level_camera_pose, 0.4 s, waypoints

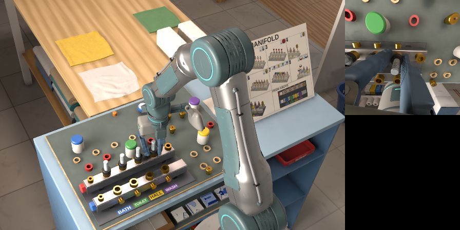R 5 1094 938, 1 100 -1, 96 -1 28, 25. Base. Camera 1172, 4 70 71, 100 -5 0
R501774485501600499596499528025 B500500500

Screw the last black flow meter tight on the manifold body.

R501773483501600499595499468018
